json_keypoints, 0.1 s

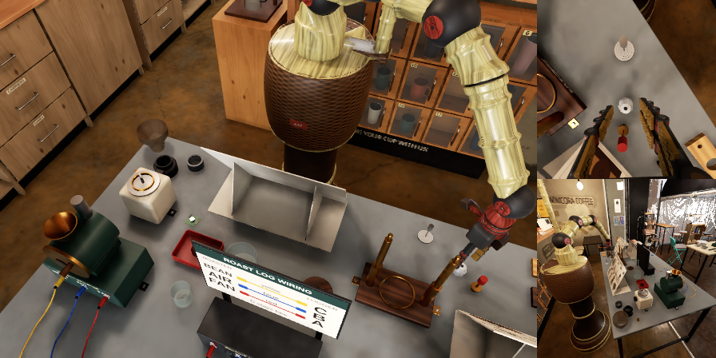R 457 591 70, -1 -1 -100, -81 58 0, 52. Camera 1122 297 1062, -57 -25 -78, -38 92 -2
{"arm": {"points": [458.2, 592.6, 189.9, 486.5, 570.0, 69.9, 427.7, 612.3, 69.9]}}

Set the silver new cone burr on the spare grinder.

{"arm": {"points": [463.5, 596.8, 171.9, 491.7, 574.1, 51.9, 433.1, 616.8, 52.0]}}
